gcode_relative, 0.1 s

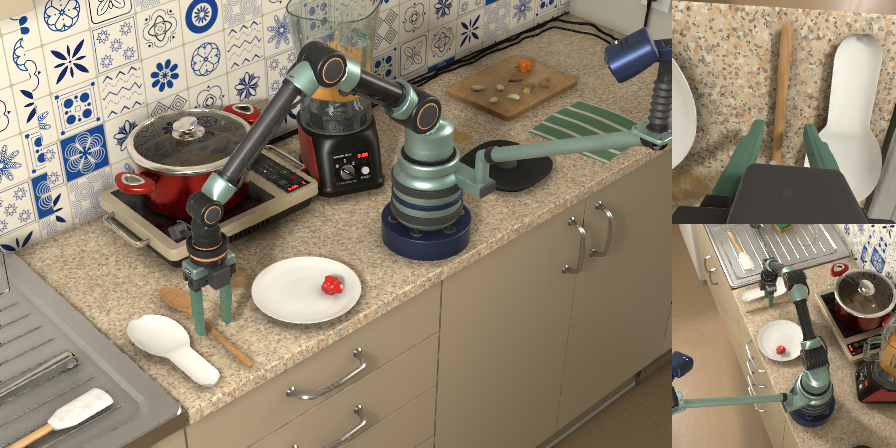R 496 -20 39, 2 0 -100, 100 -4 2, 42. Camera 1308 1267 1265, -54 -63 -56, -76 66 -2

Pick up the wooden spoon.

G91 G1 X0.7 Y-0.5 Z-0.3
